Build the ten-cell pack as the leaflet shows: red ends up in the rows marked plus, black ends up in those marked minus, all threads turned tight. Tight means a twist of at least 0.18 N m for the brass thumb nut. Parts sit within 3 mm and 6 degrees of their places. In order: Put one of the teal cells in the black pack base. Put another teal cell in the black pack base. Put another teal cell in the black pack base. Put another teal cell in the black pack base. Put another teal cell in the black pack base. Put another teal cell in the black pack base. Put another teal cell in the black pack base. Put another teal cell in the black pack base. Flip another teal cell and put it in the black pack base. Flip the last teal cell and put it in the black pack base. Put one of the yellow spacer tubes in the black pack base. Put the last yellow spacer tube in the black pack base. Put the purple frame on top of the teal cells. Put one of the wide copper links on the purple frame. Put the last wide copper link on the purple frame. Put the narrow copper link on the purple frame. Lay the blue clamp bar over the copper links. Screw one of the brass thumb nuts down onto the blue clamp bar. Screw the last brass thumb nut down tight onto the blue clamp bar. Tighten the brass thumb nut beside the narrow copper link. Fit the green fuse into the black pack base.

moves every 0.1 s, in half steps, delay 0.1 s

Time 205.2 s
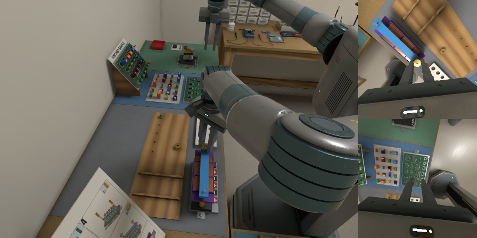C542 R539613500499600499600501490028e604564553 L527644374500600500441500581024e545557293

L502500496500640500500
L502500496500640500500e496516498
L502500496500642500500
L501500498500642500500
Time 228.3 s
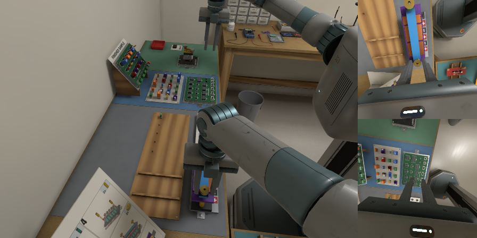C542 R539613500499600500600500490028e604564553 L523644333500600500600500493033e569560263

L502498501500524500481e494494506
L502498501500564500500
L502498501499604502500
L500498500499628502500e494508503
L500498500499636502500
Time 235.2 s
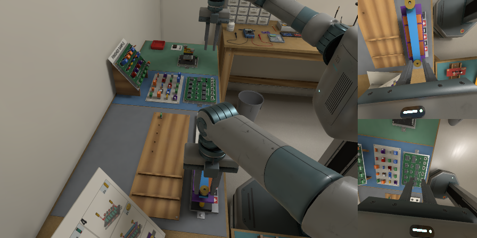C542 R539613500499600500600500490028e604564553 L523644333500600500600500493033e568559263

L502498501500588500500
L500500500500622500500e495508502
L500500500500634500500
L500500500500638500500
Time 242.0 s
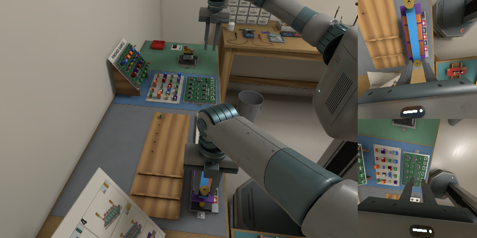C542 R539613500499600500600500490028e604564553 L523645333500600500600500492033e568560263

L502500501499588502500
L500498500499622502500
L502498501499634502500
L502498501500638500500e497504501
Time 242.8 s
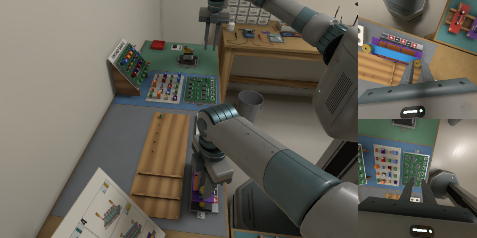C542 R539613500499600500600500490028e604564553 L523645333500600500526500403024e568562263

L502498501500642500500
L502498501500642500500
L502498501500640500500e498504499
L502498501500640500500
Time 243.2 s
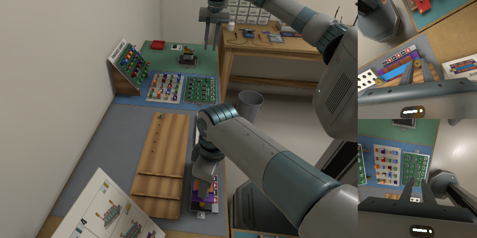C542 R539613500499600500600500490028e604564553 L523645333500600500449500414024e568563262

L502498501500640500500
L502498501500640500500e498504499
L502498501500640500500
L502498501500640500500
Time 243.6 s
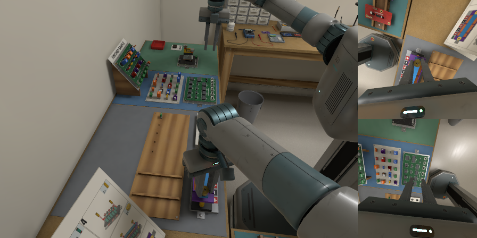C542 R539613500499600500600500490028e604564553 L523645333500600500401500484024e568564262

L500498500500640500500e498504499
L500498500500642500500
L500498500500642500500
L500498500500640500500e497504501
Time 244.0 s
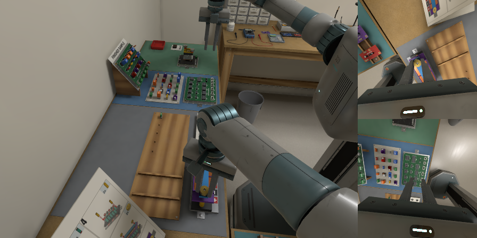C542 R539613500499600500600501490028e604564553 L523645333500600500414500550024e568565262

L500498500500640500500
L500498500500640500500
L500498500500640500500e497502501
L500498500500640500500
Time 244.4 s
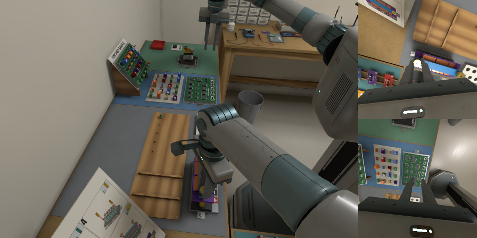C542 R539613500499600500600500490028e604564553 L523645333500600500484500599024e568566262

L500498500500640500500
L500498500500640500500
L500498500500634500500e497502501
L500498500500598500500
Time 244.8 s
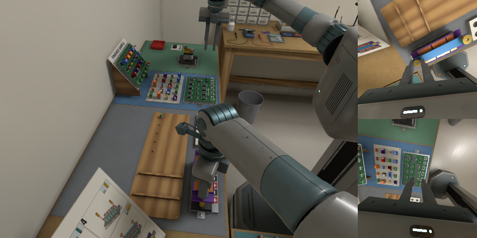C542 R539613500499600500600500490028e603564553 L523645333500600500558500582024e568567262

hold
hold
L500498500500506500500
hold
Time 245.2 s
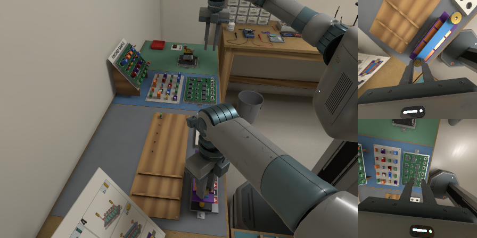C542 R539613500499600500600501490028e603564553 L523645333500600499575500566024e568567262

hold
hold
L500498500500456500510
L500498500500412500509
L502498501500376500500e496498503
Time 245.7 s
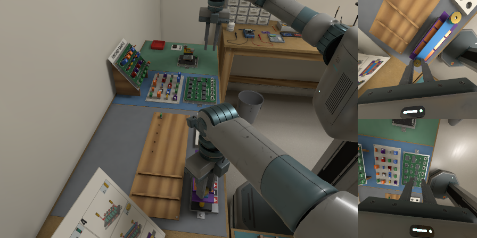C542 R539613500499600500600500490028e604564553 L523645333500600499573500568026e568567262

L504498500500364500500
L504498500500360500500e499492502
L503498499500360500500
L503498499500358500500
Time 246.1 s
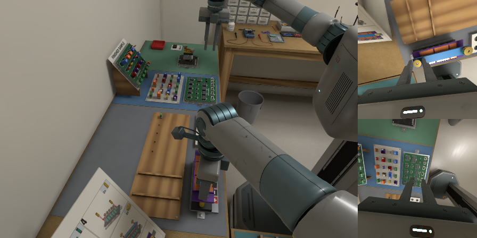C542 R539613500499600500600500490028e604564553 L523645333501600500501500600033e568566262

L500498500500360500500e499492502
L502498501500360500500
L502498501500360500500
L502498501500360500500e499494502
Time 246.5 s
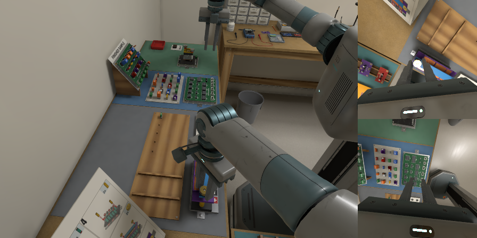C542 R539613500499600500600500490028e604564553 L523645333501600500437500578033e568565262

L502498501500358500500
L503498499499358502500
L503498499499360502500e499492502
L503498499500360500500
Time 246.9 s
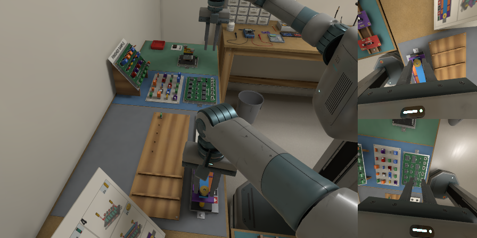C542 R539613500499600500600500490028e604564553 L523645333500600500400500501033e568564262

L502498501500360500500
L502498501500360500500e499490502
L502498501500360500500
L500498500499360502500
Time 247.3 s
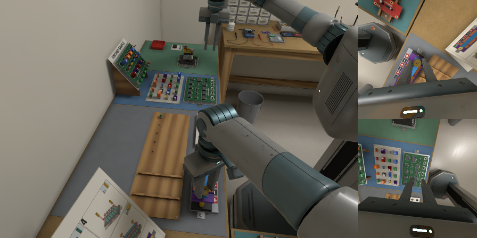C542 R539613500499600500600500490028e604564553 L523645333500600500422500437033e568564262

L503498499500360500500e497492505
L503498499500360500500
L503498499500360500500
L502498501500358500500e493494508
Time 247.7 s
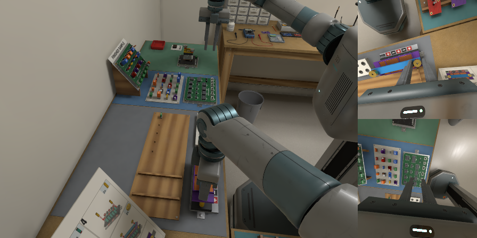C542 R539613500499600500600500490028e604564553 L523645333500600500489500401033e568562262

L502498501500366500500
L502498501499402502500
L503498499
hold
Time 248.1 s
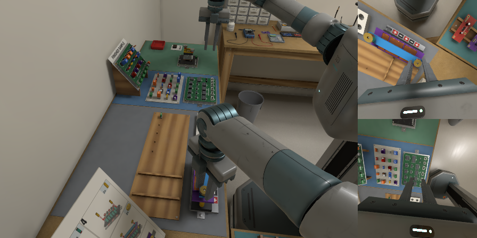C542 R539613500499600500600500490028e604564553 L523645333500600500562500421033e568561263

L503498499500494500500
hold
hold
hold
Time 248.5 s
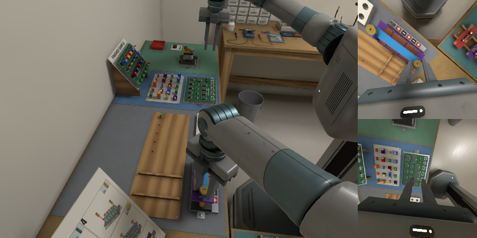C542 R539613500499600500600500490028e604564553 L523645333500600500566500425033e568561263

L502498501500542500481e495498504
L502498501500586500500
L502498501500620500500
L502498501500632500500e496504503
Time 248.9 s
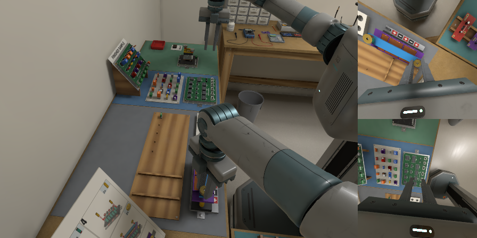C542 R539613500499600500600500490028e604564553 L523645333500600500544500410024e568561263

L502498501500634500500
L502498501500636500500
L502498501500636500500e496504503
L502498501500638500500
